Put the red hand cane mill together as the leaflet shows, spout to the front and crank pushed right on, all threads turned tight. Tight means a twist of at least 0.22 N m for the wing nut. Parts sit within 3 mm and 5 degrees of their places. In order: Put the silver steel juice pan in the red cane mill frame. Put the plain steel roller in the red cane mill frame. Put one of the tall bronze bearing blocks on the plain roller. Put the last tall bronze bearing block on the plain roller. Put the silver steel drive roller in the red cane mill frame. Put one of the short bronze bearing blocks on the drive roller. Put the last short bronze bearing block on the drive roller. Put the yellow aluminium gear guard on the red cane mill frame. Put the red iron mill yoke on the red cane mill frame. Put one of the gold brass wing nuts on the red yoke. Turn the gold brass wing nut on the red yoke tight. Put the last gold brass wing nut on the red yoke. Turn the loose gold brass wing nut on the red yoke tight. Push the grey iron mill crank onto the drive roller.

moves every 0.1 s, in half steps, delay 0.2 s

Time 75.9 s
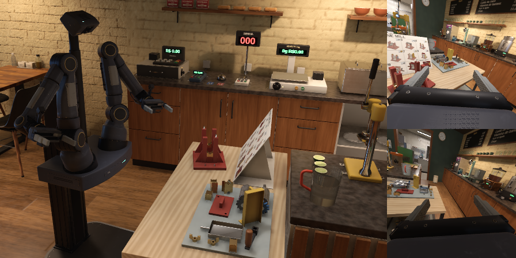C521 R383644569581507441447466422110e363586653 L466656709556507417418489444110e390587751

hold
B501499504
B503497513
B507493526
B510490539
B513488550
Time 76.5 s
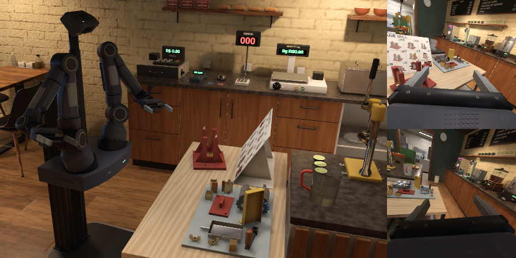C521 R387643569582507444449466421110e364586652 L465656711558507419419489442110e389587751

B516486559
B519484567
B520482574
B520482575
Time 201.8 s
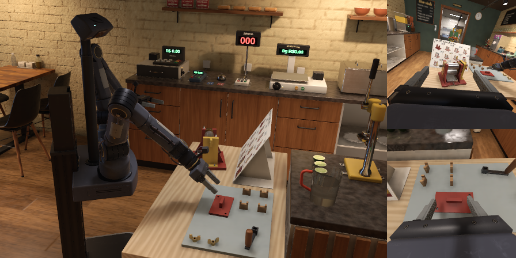C521 R533700590573566483479498402076e440605575 L459656739594507466467489406110e373587728

Re509516489
R498500501
hold
hold
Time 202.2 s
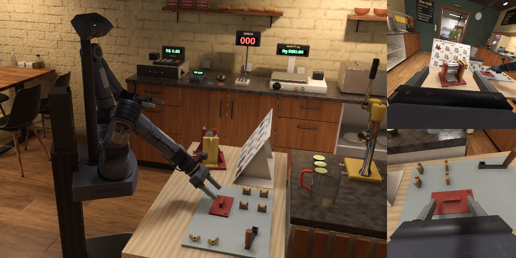C521 R533704588574564480473500404076e444613567 L459656739594507466467489406110e374587728

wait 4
R508516498
R517532495
R521538493
R520534496
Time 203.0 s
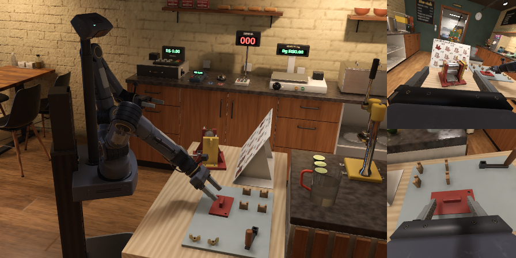C521 R535707588574565480474500404076e445614566 L459656739594507466467489406110e374587728

R518528496
R515520495
R508510498
hold
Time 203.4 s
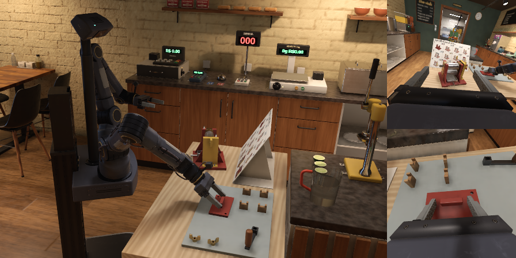C521 R539714587574565480473500404076e451623561 L459656739594507466467489406110e374587728

hold
R498498501499500498460
R498498501499500498460
R499498503500500500460
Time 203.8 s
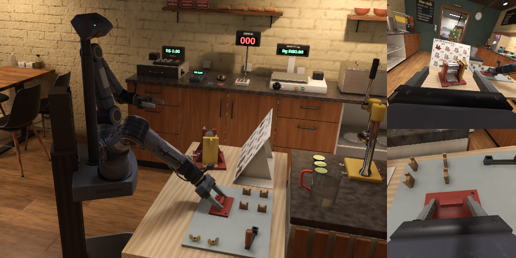C521 R540715587574564480474500404076e452625561 L459656739594507466467489406110e374587728

hold
R498498501500500500460
R498498501500500500490
R498498501500500500490
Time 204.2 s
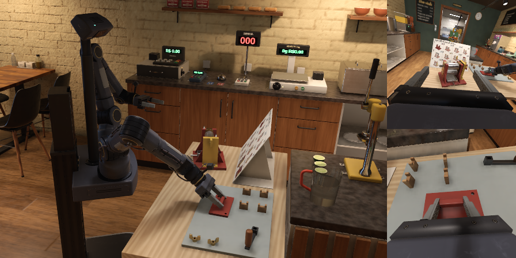C521 R540715587574564480474500404056e452625561 L459656739594507466467489406110e374587728

R498498501500500500490
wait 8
R495482510
R490464522
R484452549499496498500
R473448574499494498500
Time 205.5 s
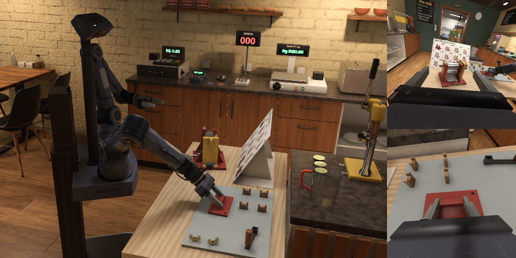C521 R539714588573565480473500404056e452624561 L460656739594507466467489406110e374587728

R467446588499494498500
R465444595499492498500
R466442597499492498500
R465442593499494498500
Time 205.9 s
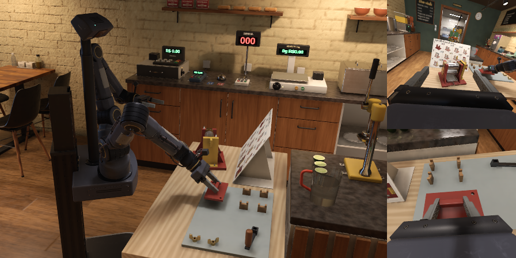C521 R534704603574565482477500403056e452615568 L460656739594507467467489406110e373587728

R465442593499494498500e499472538
R463442596501492497500e499478536
R465442595501492497500e503478537
R467442593499492498500e510480537
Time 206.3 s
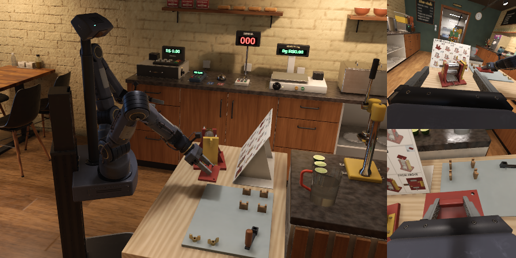C521 R527693623575565486482500402056e452607577 L460656739594507467467489406110e373587728

R465444595499492498500e518486536
R465446595501492497500e524494536
R466446597501492497500e532500540
R468450596501492497500
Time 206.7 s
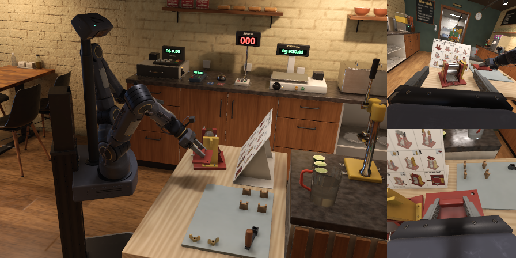C521 R519682643575565490487499401056e454603585 L460656739594507466467489406110e374587728

R466452599501492497500
R465456601499492498500
R466460603499492498500
R466466603502492499500e555516579
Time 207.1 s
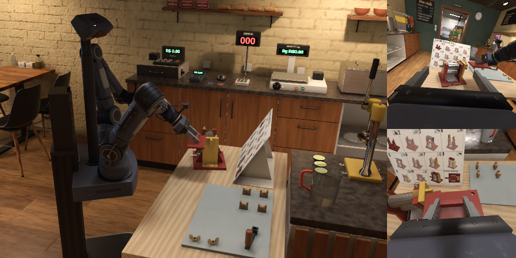C521 R512673664576565494492500400056e462603594 L460656739594507467467489406110e373587727

R469474600502494499500
R472484597501494497500
R475492588501494497500
R478500576501494497500
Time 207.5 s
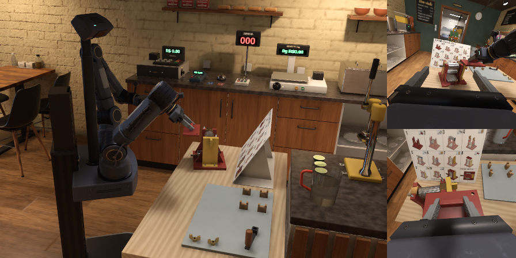C521 R506667686576565497497500400056e474606611 L460656739594507467467489406110e373587728

R483506560499494498500e521520560
R488510548500496500500
R493508532
R494504521502498499500
